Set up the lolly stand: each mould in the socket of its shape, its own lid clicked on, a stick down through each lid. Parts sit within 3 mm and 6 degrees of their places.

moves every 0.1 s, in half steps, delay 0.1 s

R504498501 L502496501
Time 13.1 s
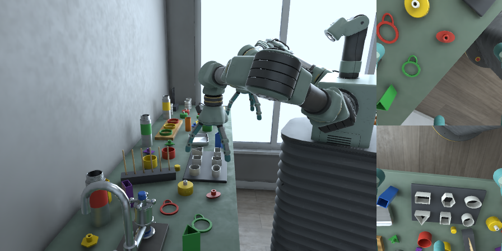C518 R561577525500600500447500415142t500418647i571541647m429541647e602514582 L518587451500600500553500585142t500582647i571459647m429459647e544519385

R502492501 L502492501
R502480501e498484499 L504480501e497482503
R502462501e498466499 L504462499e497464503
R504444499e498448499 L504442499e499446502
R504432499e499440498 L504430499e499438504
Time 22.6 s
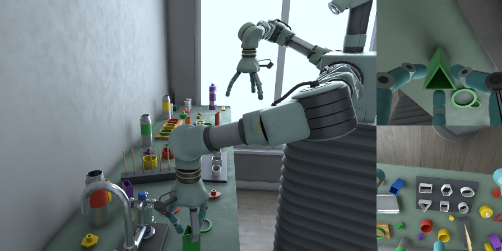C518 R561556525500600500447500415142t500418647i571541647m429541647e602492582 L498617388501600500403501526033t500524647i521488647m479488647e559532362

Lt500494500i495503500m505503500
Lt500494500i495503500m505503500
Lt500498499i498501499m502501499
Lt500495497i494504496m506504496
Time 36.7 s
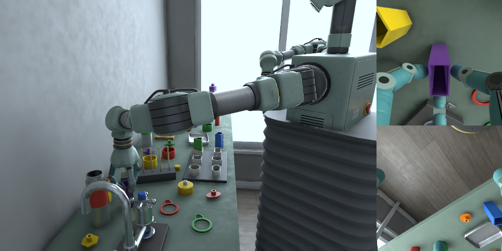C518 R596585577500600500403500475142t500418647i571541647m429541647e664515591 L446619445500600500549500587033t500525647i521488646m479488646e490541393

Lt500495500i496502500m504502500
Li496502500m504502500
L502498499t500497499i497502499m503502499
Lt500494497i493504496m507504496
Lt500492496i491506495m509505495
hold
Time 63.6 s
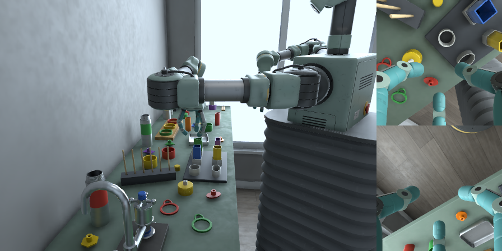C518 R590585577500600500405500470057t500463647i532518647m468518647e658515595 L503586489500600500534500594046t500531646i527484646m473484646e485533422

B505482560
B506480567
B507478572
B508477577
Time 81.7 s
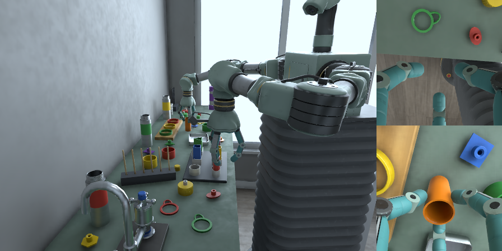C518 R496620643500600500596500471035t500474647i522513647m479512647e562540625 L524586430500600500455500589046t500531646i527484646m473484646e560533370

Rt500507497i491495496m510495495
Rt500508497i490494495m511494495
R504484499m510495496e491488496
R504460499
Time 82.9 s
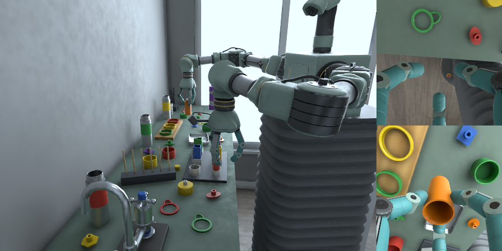C518 R497589633500600501597500475033t500475646i521512646m480512646e567525628 L524586430500600500455500589046t500531646i527484646m473484646e560533370

R510476366500494500500
R511488362
R511492362499494498500
R511494360
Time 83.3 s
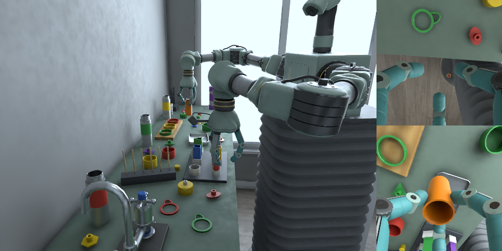C518 R498585611500600501598501478033t500475646i521512646m480511646e568522627 L523586430500600500455500589046t500531646i527484646m473484646e560533370

R511496360498494501500
R511496360498494501500
R511496362498494501500
R511494362500494500500e440488450
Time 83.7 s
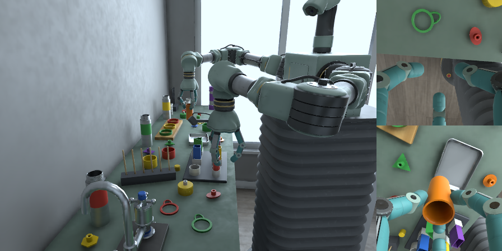C518 R499585587500600501598500482033t500475646i521512646m480511646e561521623 L523586430500600500455500589046t500531646i527484646m473484646e560533370

R511496362500494500500e436488443
R511496362500494500500
R511496362498494501500
R511496362498494501500
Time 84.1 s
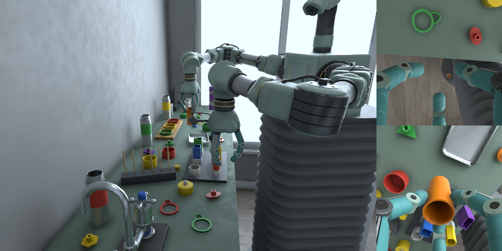C518 R500585564500600501599500485033t500475646i521512646m480511646e551519615 L523586430500600500455500589046t500531646i527484646m473484646e560533370

R511496362498494501500
R512496364500494500500
R510496364500494500500
R510496364500494500500
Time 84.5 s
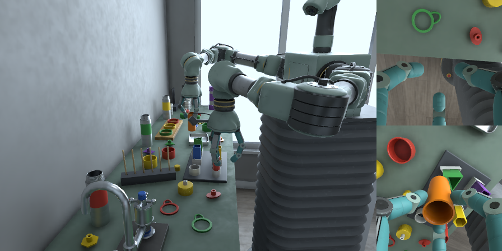C518 R502585540500600501599501488033t500475646i521512646m480511646e540519601 L523586430500600500455500589046t500531646i527484646m473484646e560533370

R510498364
R512502364498494501500
R511514368498494501500
R511536375498494501500
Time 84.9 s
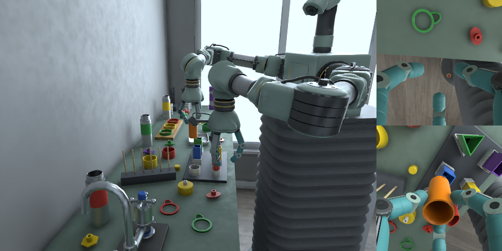C518 R503585517500600501600500492033t500475646i521512646m480511646e530519584 L523586429500600500455500589046t500531646i527484646m473484646e560533370

R510562393500494500500
R506586417t500508497i491495497m508494497
R504592449500496500500
R505582474498496501500
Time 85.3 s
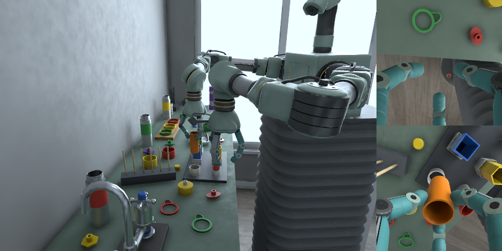C518 R504596499500600502600500495033t500475646i521512646m479511646e524525566 L524586429500600500455500589046t500531646i527484646m473484646e560533370

R504558491
R504530499
R502510501
hold
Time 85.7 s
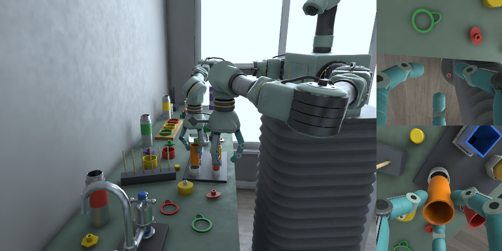C518 R504606497500600501600500496033t500475646i521513646m479511647e523533563 L523586429500600500455500589046t500531646i527484646m473484646e560533370

hold
Ri492494496m510495496
hold
R502496506
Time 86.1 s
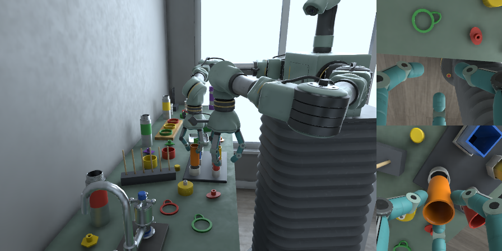C518 R504606496500600501600500496033t500475646i521512646m479511647e523534563 L524586429500600500455500589046t500531646i527484646m473484646e560533370

hold
R502496506
hold
hold
hold
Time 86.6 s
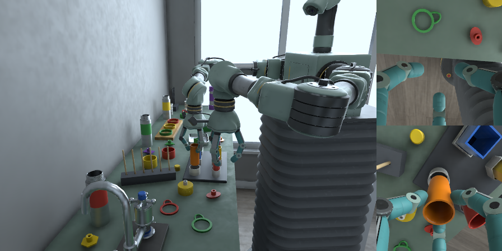C518 R504606497500600501600500496033t500475646i522512646m480512647e523534563 L524586429500600500455500589046t500531646i527484646m473484646e560533370

R502508501
R502518501498500501500
R502528501
R503530503
R503536503
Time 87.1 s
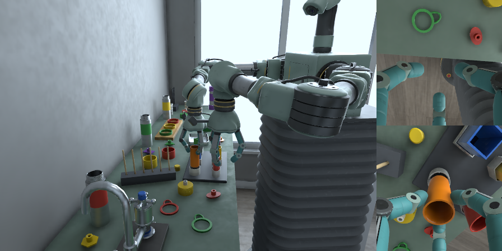C518 R504608497500600500600500496033t500475646i522512646m480512647e523535563 L524586429500600500455500589046t500531646i527484646m473484646e560533370

R502538501
R502534501
R502526501
hold
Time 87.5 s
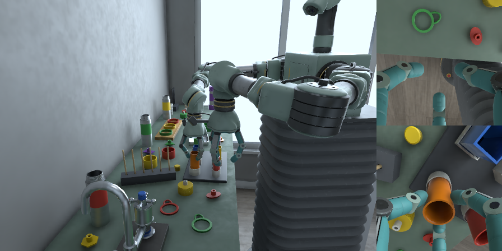C518 R504615497500600500600500496033t500475646i522512646m480512647e523540563 L523586429500600500455500589046t500531646i527484646m473484646e560533370

hold
hold
hold
R502500501t500504498i496497498m504497498
R502502501t500501500i499500500m501500500
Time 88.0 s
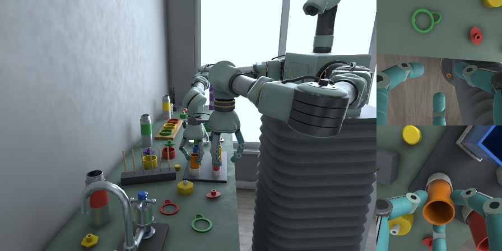C518 R504617497500600500600500496033t500474646i522512646m480512646e524541563 L524586429500600500455500589046t500531646i527484646m473484646e560533370

Rt500498500i501501500m499501500
R503498503t500497500i502501500m497501500
R503476503t500496500i503502500m496502500
R498450507t500494500i505503500m493504500
R479436529t500496500
R459438555t500504500i497499500m502499500
